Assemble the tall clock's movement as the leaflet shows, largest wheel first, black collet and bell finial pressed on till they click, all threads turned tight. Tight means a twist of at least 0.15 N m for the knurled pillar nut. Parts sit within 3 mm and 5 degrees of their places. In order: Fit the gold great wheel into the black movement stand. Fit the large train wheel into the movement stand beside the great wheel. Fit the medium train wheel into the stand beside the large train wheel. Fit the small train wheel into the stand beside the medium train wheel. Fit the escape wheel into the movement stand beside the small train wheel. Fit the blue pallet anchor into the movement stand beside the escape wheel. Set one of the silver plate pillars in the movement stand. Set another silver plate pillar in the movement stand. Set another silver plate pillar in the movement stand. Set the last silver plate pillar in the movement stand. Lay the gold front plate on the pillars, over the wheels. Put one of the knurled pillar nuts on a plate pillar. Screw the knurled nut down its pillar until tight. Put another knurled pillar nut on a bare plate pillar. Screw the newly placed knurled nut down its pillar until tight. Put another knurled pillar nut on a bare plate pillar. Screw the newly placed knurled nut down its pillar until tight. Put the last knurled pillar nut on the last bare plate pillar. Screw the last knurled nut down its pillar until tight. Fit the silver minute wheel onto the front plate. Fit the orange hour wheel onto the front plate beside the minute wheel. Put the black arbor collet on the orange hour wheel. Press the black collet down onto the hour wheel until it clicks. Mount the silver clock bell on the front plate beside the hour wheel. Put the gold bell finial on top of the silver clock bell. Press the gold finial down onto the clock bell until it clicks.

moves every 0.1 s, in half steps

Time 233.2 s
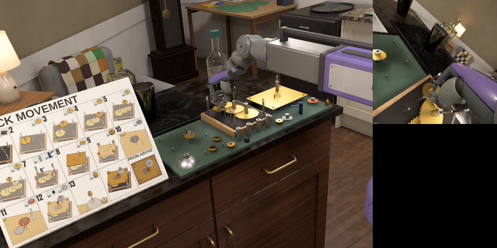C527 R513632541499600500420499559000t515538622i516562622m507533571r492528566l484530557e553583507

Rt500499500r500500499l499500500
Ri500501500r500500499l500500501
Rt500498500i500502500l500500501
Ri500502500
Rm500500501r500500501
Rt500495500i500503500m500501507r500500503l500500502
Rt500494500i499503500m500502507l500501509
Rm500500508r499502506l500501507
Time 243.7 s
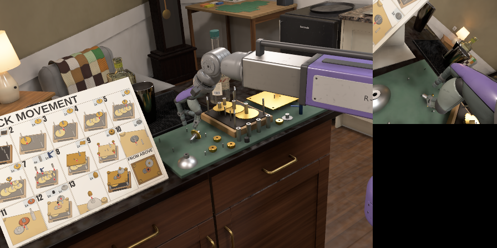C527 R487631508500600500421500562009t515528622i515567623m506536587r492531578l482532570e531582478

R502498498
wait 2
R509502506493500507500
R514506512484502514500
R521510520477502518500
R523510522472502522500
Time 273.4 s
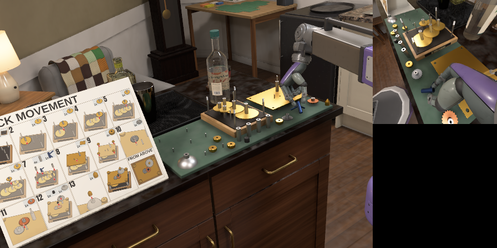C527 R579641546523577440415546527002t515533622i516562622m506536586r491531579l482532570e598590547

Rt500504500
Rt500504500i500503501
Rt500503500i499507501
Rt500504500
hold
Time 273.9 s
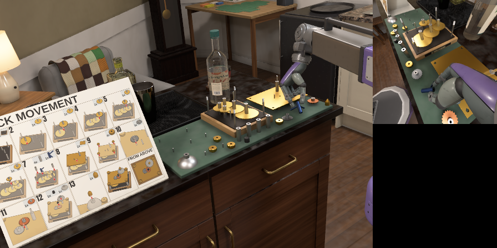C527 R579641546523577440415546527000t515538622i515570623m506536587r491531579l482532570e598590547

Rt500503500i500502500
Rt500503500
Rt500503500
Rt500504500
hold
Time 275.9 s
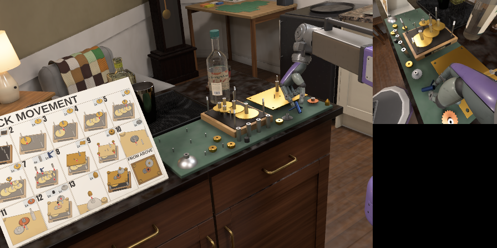C527 R579641546523577440415546527000t516539621i515567623m506536586r491531577l481532570e598590547

Rm500499496r500499496l502500497
Rt500504499i501496500m500498496l502499496
Rm500498496r500499496l501499496
Rm500498496r500499496l501500497
Rt500504499m500498496
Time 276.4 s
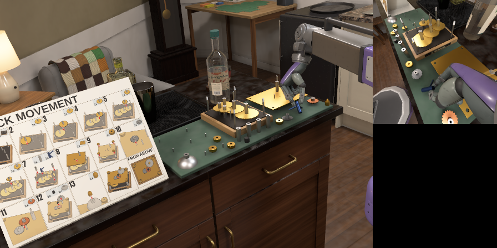C527 R579641546523577440415546527000t516541621i516564622m506534582r491530572l483531564e598590547

Ri500498499m500499496r500500497
hold
hold
Rt500502500i500498500
Rt500501500i500499500m500499500r500500499
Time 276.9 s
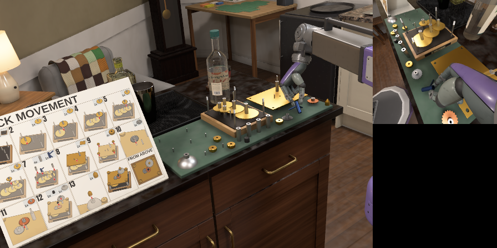C527 R579641546523577440415546527000t516542621i516564622m506534580r492530571l483531563e598590547

Rt500499500i500501500m500500501r500500501l500500501
Rt500498500i500502500r500500501l500500501
Rr499500500l501500500
Rt500498500i500502500r500500499l500500499
Rt500498500i500502500
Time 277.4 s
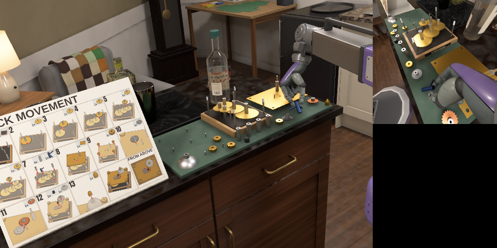C527 R579641546523577440415546527000t516539621i516566622m506534580r491530572l482531563e598590547

hold
R502496500
R499486508l500500501
R495472515
R495466517500504498500
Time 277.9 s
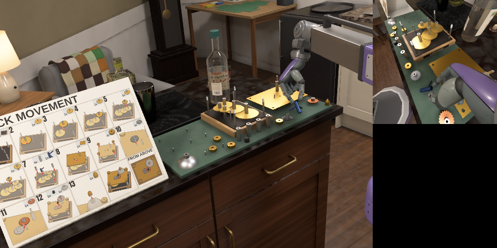C527 R578638548523577440416546527000t516538621i516567622m506534581r492530571l482531563e598588549

R496468513503510496500t500499500i500501500
R499476508508518491500t500494500i500503500m500501503r500501503l500500504
R501482504512528488500t499491501i499503501
R504486503513532484500m500501504r500501503l500501505
R504488501513534484500t499495500i499500500m500501503r500501503l501501502
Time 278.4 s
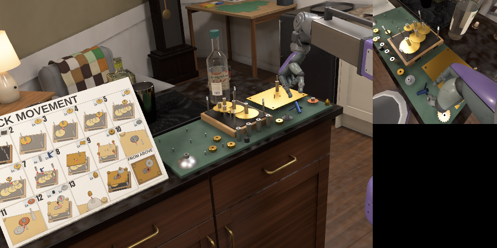C527 R577633551518579441428551547008t515530622i515570623m506535584r492531575l482531568e597582546

R504488501513534484500i500499500l500501502
R504486501515534484500t500499500i500498500m500501502r500500502l500501502
R504486501515534484500i500498500l500501502
R502488500513534484500m500500501
R502488500513532484500l500500501
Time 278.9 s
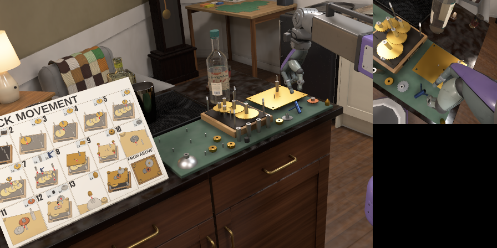C527 R578630552512583446453553571009t515528622i515567623m506536587r492531578l482532570e594577537

R502488500513532484500
R504488501513534484500
R504490503513534484500
R502492500511534484500
R502494500507532483500
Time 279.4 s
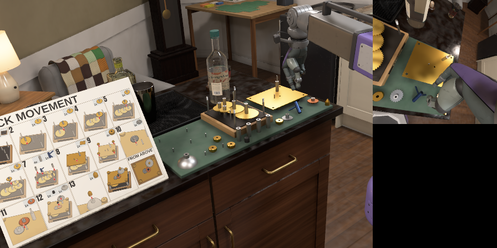C527 R578629552509587451485550585008t515528622i515567623m506536587r492531578l481532570e589574530

R502496502499532482500
R501496504495532481500
R502496502491534480500
R504496503491534480500
R504498503491534482500
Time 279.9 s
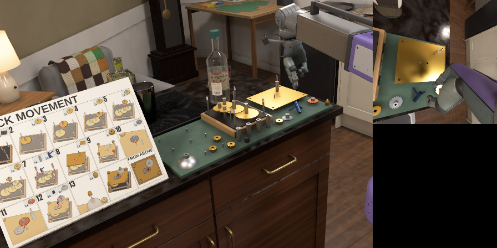C527 R578628553508583444518554582008t515528622i515567623m506536587r492531578l482532570e582573534

R502498502491532482500
R502498502491532480500
R504496503491534480500
R504496503493534481500
R504498503493532483500
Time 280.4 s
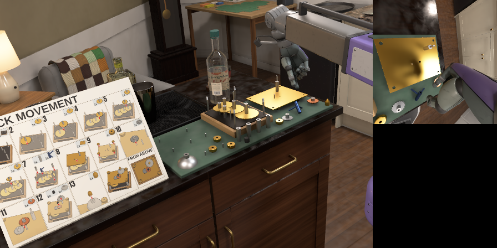C527 R578628554503577437550554568008t515528622i515567623m506536587r492531578l481532570e575574541

R504498503491532482500
R504498503491530482500
R504498503494524487500
R502498500495516491500
R502498498497510495500
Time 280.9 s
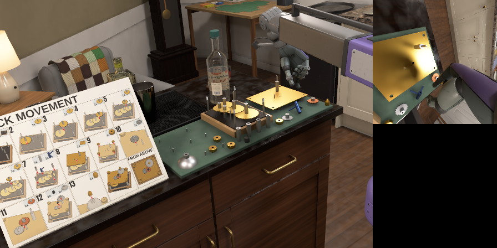C527 R578627555498574432569550553008t515528622i515567623m506536587r492531578l481532570e572576548

R502498498
R502498498500502498500
hold
R502498498
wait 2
Rt500499500i500502500
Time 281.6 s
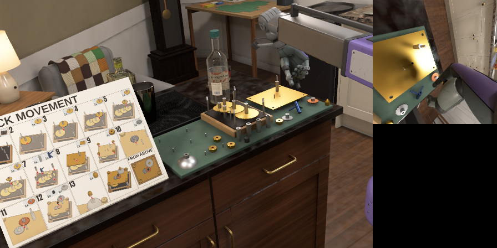C527 R578628555498573432570550551008t515528622i515567623m506536587r492531578l481532570e571577549

Rt500491502i501511501m499506511
Rt500478502i503524499m498520527
Rt500469500i506529497m499547533
Rt500471498i505524495m501555523
Ri506514497m502546509
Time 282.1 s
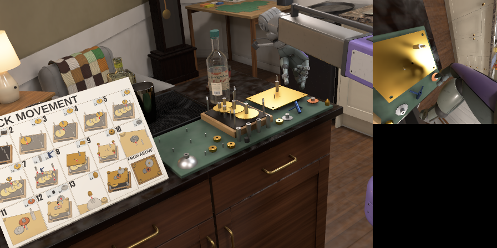C527 R578628555498573432570550551085t515494623i521600620m505588623r492531578l482532570e571577549

Rm502525501
hold
hold
R503500496t500504500i500497501m500497499
R501502496t500507500i500494502m500493499
R501502496t500510500i500491503m500490500
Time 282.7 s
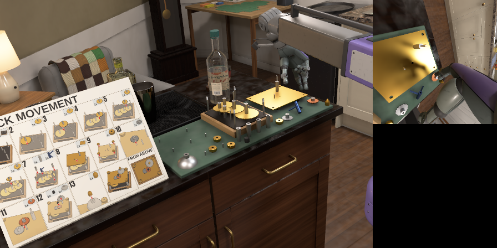C527 R578628554498573432570550551092t515494622i524601620m507601623r492531578l481532570e571577548

R501502494500498500500t500511500i500490502m500490500
R501504494t500511500i500490502m500489500
R501506494500498500500t500511500i500490501m500489500
R501506494500498500500t500510500i500490501m500489500
R501506492500496500500t500507500i500490500m500489500
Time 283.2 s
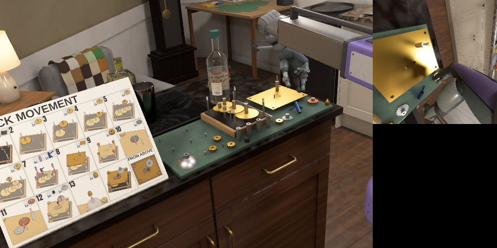C527 R578630553499573432569550552058t515511622i524584623m507583623r492531578l481532570e571578547

R499506492t500505500i500490500m500489500
R499506494500498500500t500505500i500490500m500489500
R499506494500498500500t500506500i500490500m500489500
R501506492500496500500t500507500i500494500m500495500
R501506492t500508500i500494500m500496500
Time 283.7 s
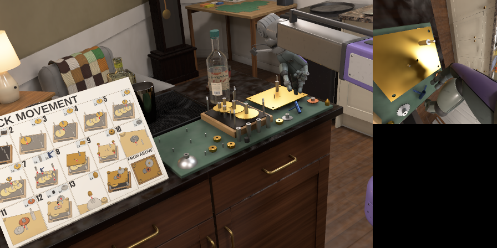C527 R577632552501573432568549554033t515520622i524569623m506567623r492531578l482532570e570580546

R501506492500498500500t500508500i500496500
R499508492500498500500t500505500
R499508492500496500500t500505500
R499508492t500504498i500497499m500498499r500500499l501500500
R499506494500498500500t500501500i500499500m499500500r499500500
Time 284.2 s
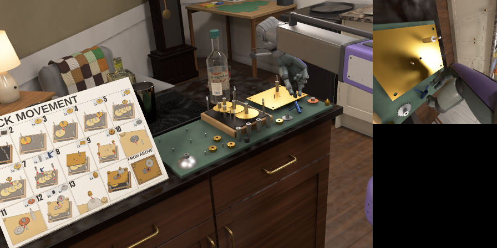C527 R577634551503573432567549556021t515529622i524565623m506565623r492531578l482532570e569582544

R499506494500498500500t500501500m500501500
R501506494i500501500m500501500l500500501
R501506492500498500500
R501504494500496500500
R499504494
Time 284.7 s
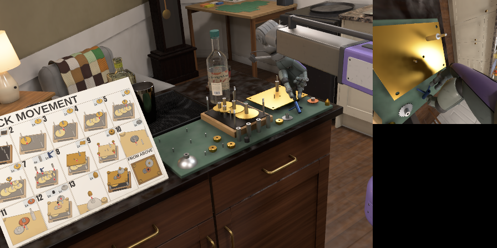C527 R576636549505573432566549557020t515530622i524565623m506565623r491531578l481532571e568584543

R501504494
R501504494
R501502494500498502500
R501504494
R503506492
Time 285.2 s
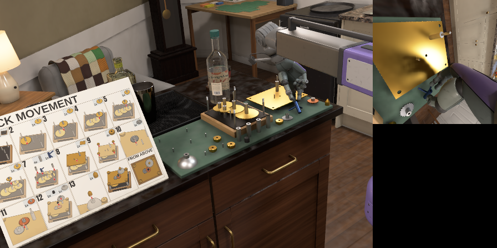C527 R576638548505573432564550558020t515530622i524565623m506565622r491531578l481532571e568585541

R504508488
R502508488
R502508488
R504506490
R504506490
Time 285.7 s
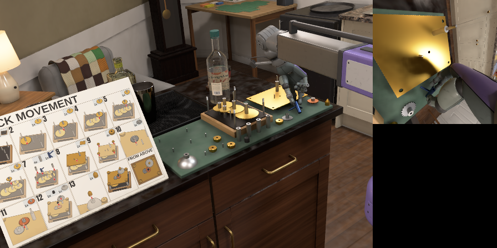C527 R576640546505573432564550558020t515530622i524565623m506565622r491531578l481532571e568588539

R503504492
hold
R503500496
Rm500500501
hold
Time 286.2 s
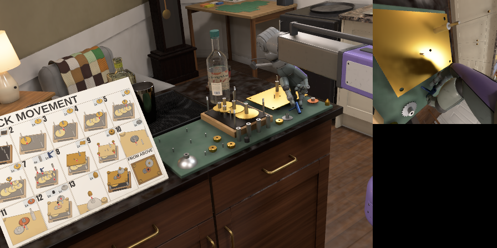C527 R576641545505573432564550558020t515530622i524565623m506565623r491531578l481532571e569588538

hold
hold
Rt500503500i500498500m500496500
Rt500505500i500497500m500494500
Ri500497500m500494500
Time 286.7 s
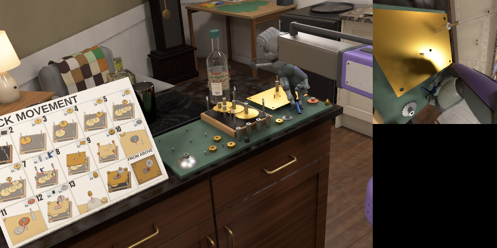C527 R576641545505573432564550558013t515533622i524563623m506560623r491531578l481532571e569588538

Rt500504500i500497500m500494500
Rt500504500i500496499m500494499
Rt500504500i500496499m500494499
Rt500499499m500499499
Rt500499499i500501500
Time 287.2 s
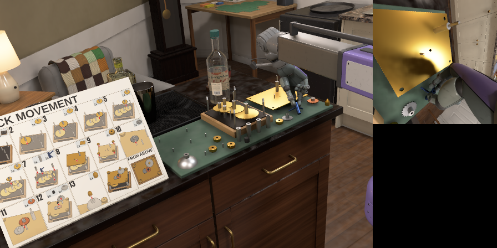C527 R576641545505573432564550558008t516534622i524558622m506557623r491531578l481532571e569588538

hold
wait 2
Ri500502501
Rt500505499i499503501m500497499r500500498l501500499
Rt500507498i499502500r501499496l502500497
Ri499500500m500496499l502499496
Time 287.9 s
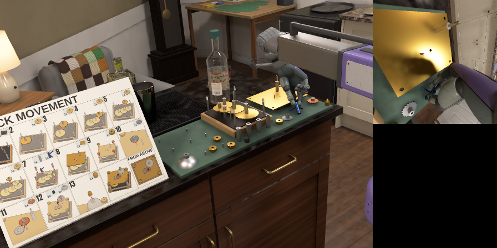C527 R576641545505573432564550558009t516536621i523562623m507557623r491531577l482532569e569589538

Ri500499500m499495498r500499496l502499496
Rr500499496l501499496
Rr500499496
Rr500499496l501500498
Rt499505499i500499500m500494498r500499496l501500498
R502496498t499506499r500499496l501500498
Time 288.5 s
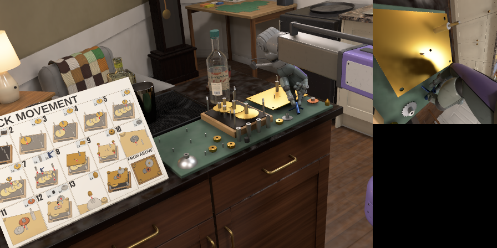C527 R576641545505573432564550558007t516536621i523561622m506556623r492529571l483530562e569588538

R502494498i500499500r500500496l501500498
R502490498t499507498i500499500m500493497
R502488498r500500497l500501499
R502488498t499506498r500500497
R502490498
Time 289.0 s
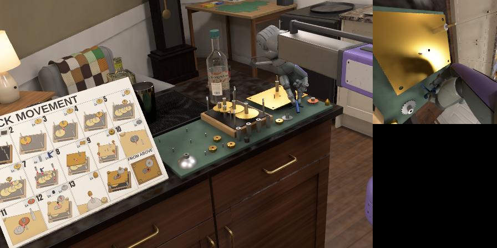C527 R576639545505573432564550558006t516537622i523559622m507557624r492529567l483531559e569587538

R502490498
hold
Rr499500498l501500500
hold
hold
R502476498
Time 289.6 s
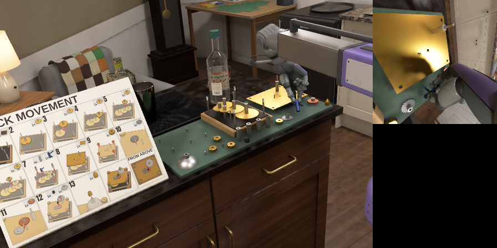C527 R576638545505573432564550558006t516537622i523559622m507556624r492529566l483531558e569586538

R499454496502500500500
R481434491508496499500
R460428483514492498500
R441424476520488499500
R430426470524486500500
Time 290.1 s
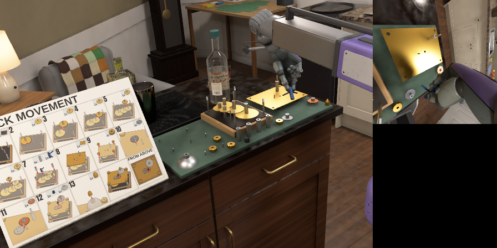C527 R569624543509579439562544565006t516537622i523559622m507556624r492529566l483531558e562573531

R430440470528484503500
R434460471530482505500
R434478471532480505500
R430488470533480508500
R428494468535480508500
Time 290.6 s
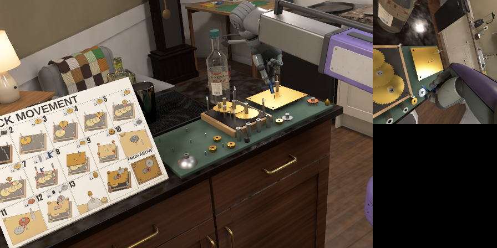C527 R551615537514592464549526583006t516537622i523559622m507556624r492529566l483531558e548564510

R428496468535480510500
R428496468533480511500
R430498468532480513500
R432502469532480515500
R438504471532480515500
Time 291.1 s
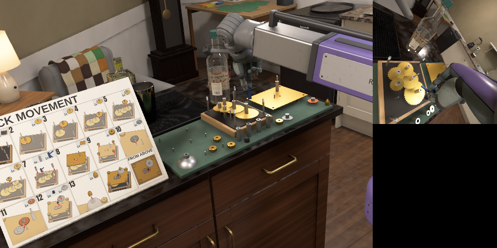C527 R532615530509599493531503595006t516537622i523559622m507556624r492529566l483531558e540568488

R443508474528484513500
R451514478522486512500
R464518484515490509500
R477516490507494505500
R487510494503498505500
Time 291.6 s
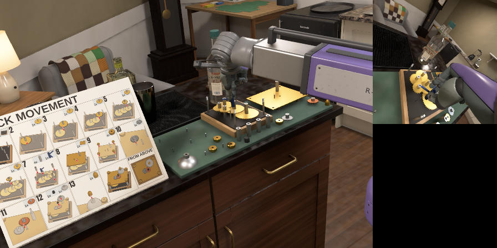C527 R520619526501599511521489597006t516537622i523559622m507556624r492529566l483531558e537574476

R494506497
R500504498
hold
R502500498
R502498498502500500500
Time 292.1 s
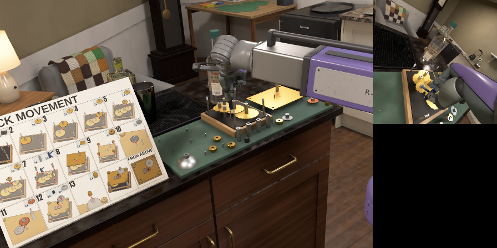C527 R519620526499599511521489597006t516537622i523559622m507556624r492529566l483531558e537576476

hold
hold
R502498498503498505500
R502496498507498509500
R502496498508498511500
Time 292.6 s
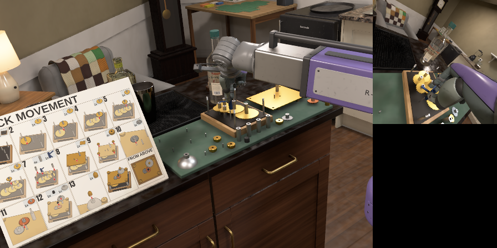C527 R519620526496599514521487597006t516537622i523559622m507556624r492529566l483531558e538576474

R504498499507500509500
hold
R502498500502500502500
R502496500502498502500
hold
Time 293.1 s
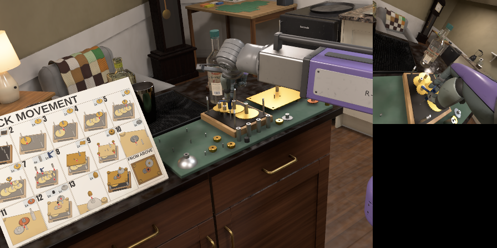C527 R519620526492598518521484597006t516537622i523559622m507556624r492529566l483531558e540577473

hold
R502498498
hold
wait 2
R502500498500502502500
R502502498502502502500
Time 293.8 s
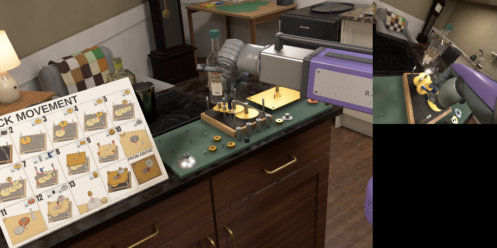C527 R519620526491598518521485596006t516537622i523559622m507556624r492529566l483531558e540578473

R502506498502502502500
R504510499
R502510498
R502506498
R502502500
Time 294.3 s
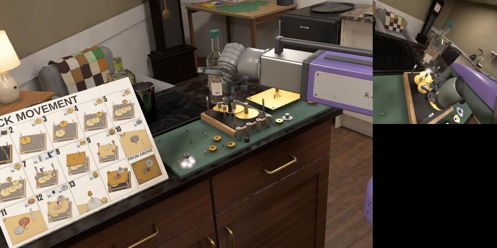C527 R519623526491598518522484596006t516537622i523559622m507556624r492529566l483531558e541580472

Rt498505498m499492496
R502500498
hold
hold
hold
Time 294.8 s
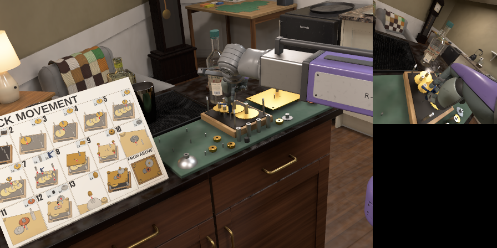C527 R519623526491598518522484596007t516536622i523559622m506556623r492529566l483531558e541580472

R502514500
R502532500
R502542500
R504538499t498507498m500494498
R504522499
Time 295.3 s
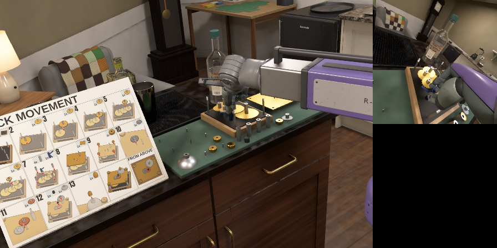C527 R519631526490598518522484596007t516536622i523559622m507556623r492529566l483531558e541586473

hold
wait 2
Rt499503499m500497498r500500499
R502498500t500499500m500499500r500500499l499500500
Ri500501500m500501500r499500500l499500500
Rr499500500l501500500
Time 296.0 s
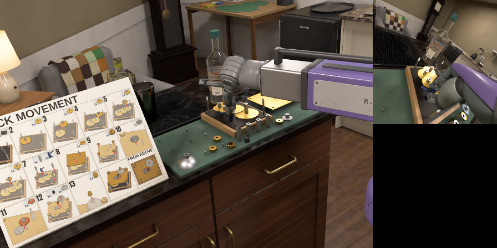C527 R519631526491598518522484596009t516535622i523560622m507558624r491529566l482531558e541587473

R502498498t500499500i500502501m500501500r500500501l501500500
Rm500501500r501500500
Rt500495500i500505501m500505500l500500501
Rt499495500i500505501m499509499r500500503l500500502
Rm499506499r500500505l500500506
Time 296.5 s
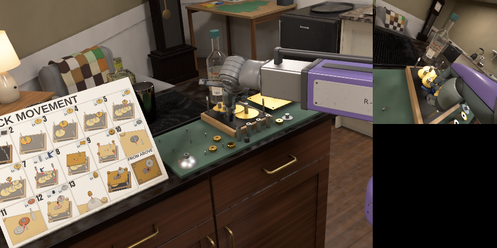C527 R519631526491598518522484596020t516530622i523565623m506565623r492529568l482531560e541587472

Rt499499500i500501500r499502509
Rl500501509
Rr499502505
Rl500501502
Rl500501502
Rl500501502
Ri501500500
hold
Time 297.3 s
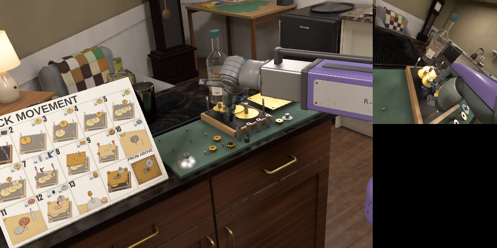C527 R519631526491598518522484596021t515530622i524565623m506566623r491531578l482532569e541587472

R502486500
R502466500
R505446495498496500500t500498500i500502500m500502500
R510432487496492497500
R520442477493484495500
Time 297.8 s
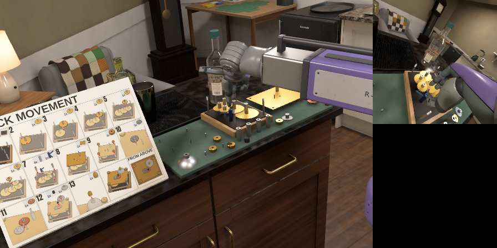C527 R520620524491598516518485597024t515528622i524567623m506567623r491531578l482532569e542579472

R530466466489474492500
R535496459485468491500
R538518456486466489500
R535534457487470490500
R533546461489476492500
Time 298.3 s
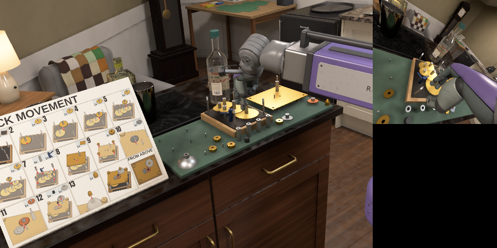C527 R529623514497600504491496600024t515528622i524567623m506568623r491531578l482532569e554576467

R525546470491482494500
R518536479495486495500
R510522487497492495500
R508512491498496498500
R505506495498498500500
